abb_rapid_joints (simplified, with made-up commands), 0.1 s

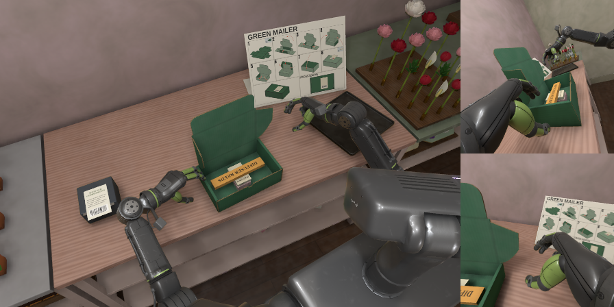R joints 28 30 -5 108 37 -70 40, 581 -235 980, 33 49 -80, 94 -26 23, 58, tips 14 10 124, 24 83 125, 6 84 126, -9 40 66, -21 39 60. L joints 34 25 -5 76 95 -84 -55, 532 166 926, 2 -62 -79, -37 73 -58, 65, tips 15 -7 125, 24 -86 125, 7 -86 125, -10 -40 66, -22 -39 59. Torso joints 408. Base. Camera -9 271 1806, 55 -24 -80, -47 -88 -6
T_ROB_R: MoveAbsJ [27.7,29.8,-5.4,107.9,37.4,-69.6,40.3], v10, fine, tool0;
T_ROB_R: g_MoveTo 58.1;
T_ROB_R: Set_thumb [14.5,10.3,124.1];
T_ROB_R: Set_index [24.2,83.0,125.1];
T_ROB_R: Set_middle [6.4,83.7,125.5];
T_ROB_R: Set_ring [-9.5,40.2,66.0];
T_ROB_R: Set_little [-21.0,39.1,59.6];
T_ROB_L: MoveAbsJ [34.1,24.7,-4.8,75.9,94.9,-83.7,-55.4], v10, fine, tool0;
T_ROB_L: g_MoveTo 64.8;
T_ROB_L: Set_thumb [15.2,-6.6,124.6];
T_ROB_L: Set_index [24.0,-86.4,125.2];
T_ROB_L: Set_middle [6.8,-86.5,125.1];
T_ROB_L: Set_ring [-10.0,-40.5,65.6];
T_ROB_L: Set_little [-21.6,-39.4,59.0];
Set_torso [407.5];
Set_base [0.0,0.0,0.0];

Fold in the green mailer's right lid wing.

T_ROB_R: MoveAbsJ [29.3,26.3,-4.0,104.7,33.6,-69.1,46.2], v150, fine, tool0;
T_ROB_R: g_MoveTo 58.4;
T_ROB_R: Set_thumb [14.5,10.2,124.1];
T_ROB_R: Set_index [24.1,83.2,125.1];
T_ROB_R: Set_middle [6.4,84.5,125.9];
T_ROB_R: Set_ring [-9.5,40.3,66.0];
T_ROB_R: Set_little [-20.8,39.1,59.7];
T_ROB_L: MoveAbsJ [35.5,24.0,-5.7,71.9,97.1,-88.2,-65.7], v200, fine, tool0;
T_ROB_L: g_MoveTo 65.0;
T_ROB_L: Set_thumb [15.3,-6.6,124.6];
T_ROB_L: Set_index [24.0,-86.6,125.2];
T_ROB_L: Set_middle [6.8,-86.7,125.1];
T_ROB_L: Set_ring [-10.0,-39.8,65.2];
T_ROB_L: Set_little [-21.4,-39.4,58.8];
